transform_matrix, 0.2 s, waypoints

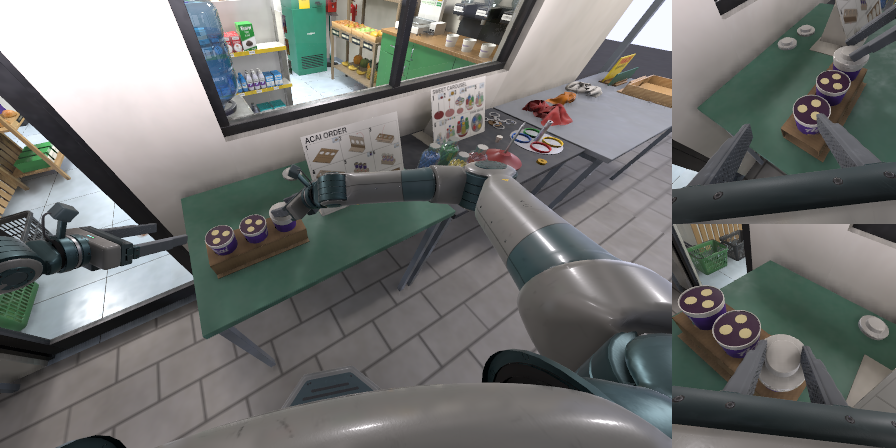R 657 77 145, 50 58 -64, 76 -65 1, 51. L 557 372 196, 66 -39 -64, -51 -86 0, 97. Base. Head -10 50. Camera 130 -11 671, 63 -11 -77, -17 -99 0
right matrix: 0.417 0.757 0.503 0.657 0.491 -0.654 0.576 0.077 0.765 0.007 -0.644 0.145; gripper: 0.051
left matrix: 0.553 -0.510 0.659 0.557 -0.324 -0.860 -0.393 0.372 0.768 0.004 -0.641 0.196; gripper: 0.097
base: 0.000 0.000 0.000
head: -0.168 0.878

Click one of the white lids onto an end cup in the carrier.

right matrix: 0.422 0.751 0.507 0.656 0.488 -0.660 0.571 0.077 0.764 0.006 -0.645 0.130; gripper: 0.043
left matrix: 0.557 -0.500 0.663 0.557 -0.322 -0.866 -0.382 0.372 0.766 0.000 -0.643 0.196
head: -0.165 0.878
